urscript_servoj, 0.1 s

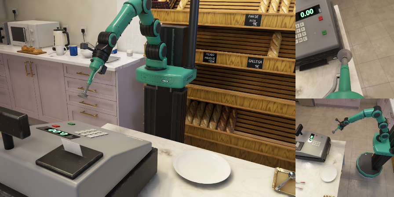R joints 0 28 0 95 1 16 -168, 702 -1 170, 66 0 -75, -16 -98 -14, 40. Torso joints 735. Camera 1463 707 551, -82 -44 -36, -48 88 1
servoj([0.0057, 0.4801, -0.0015, 1.6645, 0.0118, 0.2800, -2.9394])
rq_move(0)
set_torso([0.735])

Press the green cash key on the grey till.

servoj([-0.0290, 0.5975, -0.0059, 1.5316, 0.0040, 0.2131, -2.8261])
